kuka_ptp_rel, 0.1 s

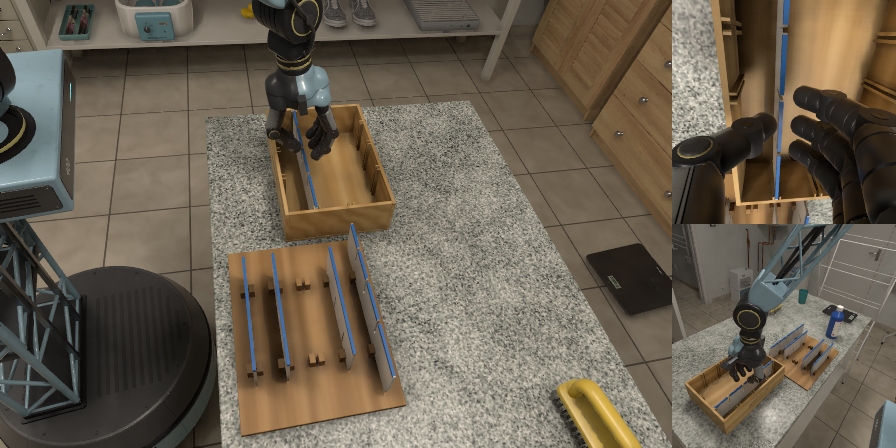R joints 29 25 31 128 -31 27 32, 589 -22 971, 12 -2 -99, 99 -10 12, 13, tips 0 -19 175, 30 17 178, 0 17 178, -30 17 178. Torso joints 534. Camera 385 -697 1610, 25 57 -79, 95 -30 8

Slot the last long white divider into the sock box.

PTP_REL {A1 3.18, A2 -1.84, A3 1.83, A4 0.86, A5 1.98, A6 -1.49, A7 -2.94}
GRIP(12.8)
